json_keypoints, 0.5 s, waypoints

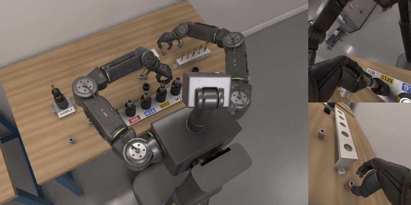R 638 -253 66, 0 0 -100, 71 71 0, 31, tips 13 18 104, 20 61 105, 5 61 105, -8 34 55, -18 33 50. L 384 -88 189, 0 0 -100, 50 87 0, 13, tips 12 -24 104, 20 -49 105, 5 -50 105, -9 -36 47, -18 -35 43. Base. Camera -158 322 1284, 38 -26 -89, -48 -88 5
{"right": {"points": [638.4, -252.8, 186.0, 620.2, -271.1, 66.1, 656.1, -235.1, 65.9], "thumb": [12.6, 17.6, 104.4], "index": [19.6, 61.4, 105.3], "middle": [5.4, 60.8, 105.4], "ring": [-8.2, 33.6, 55.3], "little": [-18.0, 32.7, 50.2]}, "left": {"points": [384.2, -88.4, 309.0, 392.1, -73.8, 189.0, 375.4, -102.6, 189.0], "thumb": [12.1, -23.8, 104.4], "index": [19.6, -49.5, 105.3], "middle": [5.5, -49.9, 105.3], "ring": [-8.7, -35.7, 46.9], "little": [-18.2, -35.0, 42.5]}, "base": [0.0, 0.0, 0.000]}

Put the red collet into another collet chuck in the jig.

{"right": {"points": [639.1, -251.8, 156.3, 626.4, -264.8, 36.4, 651.6, -239.6, 36.3], "thumb": [12.7, 25.0, 104.4], "index": [19.6, 52.0, 105.4], "middle": [5.4, 51.5, 105.5], "ring": [-9.0, 33.6, 55.4], "little": [-17.8, 32.8, 50.2]}, "left": {"points": [383.3, -89.4, 297.8, 387.6, -80.3, 177.8, 377.4, -97.9, 177.8], "thumb": [14.1, -35.8, 100.4], "index": [19.6, -44.5, 103.3], "middle": [4.9, -43.9, 102.4], "ring": [-8.9, -35.9, 46.7], "little": [-17.6, -34.2, 43.1]}, "base": [-0.2, 0.0, 0.000]}
